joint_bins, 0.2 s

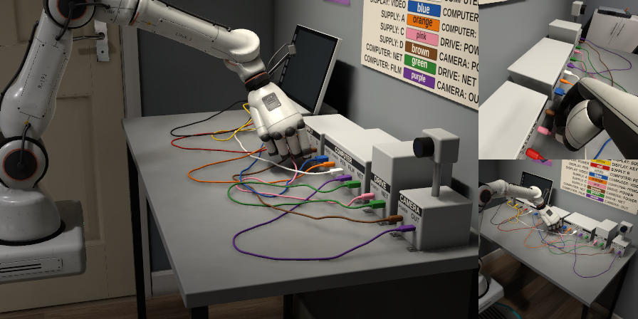R joints -7 16 97 -50 60 107, 719 -11 829, 42 23 -88, 5 -97 -23, 0, tips 24 59 154, 26 80 157, 9 62 100, -14 58 89, -30 57 80. Torso joints 289. Base. Camera 194 -1503 1327, 23 92 -31, 97 -24 -1

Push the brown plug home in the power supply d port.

128 125 132 128 127 128 0 128 119 129 127 132 129 128 128 130 128 128 131 128 127 130 128 128 128 128
